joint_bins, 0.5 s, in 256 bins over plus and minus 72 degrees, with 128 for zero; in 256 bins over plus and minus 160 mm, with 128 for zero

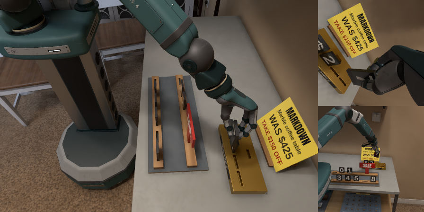R joints -62 56 75 5 -37, 415 640 195, 41 1 -91, 0 100 1, 3, tips 16 36 124, 21 55 125, 4 54 125. Torso joints 688. Base. Camera 708 454 663, -64 -3 -77, 0 100 -4

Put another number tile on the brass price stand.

128 158 95 131 130 0 128 128 128 128 128 128 128 128 128 128 128 128 128
